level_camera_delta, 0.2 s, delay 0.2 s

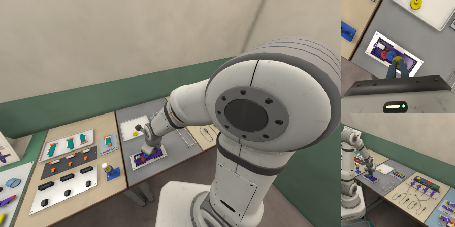R -110 578 300, -21 97 12, 46 -1 89, 10. Base. Camera 1442, 0 70 71, 100 0 0

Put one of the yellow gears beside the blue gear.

R499501499500500500490 B500500500
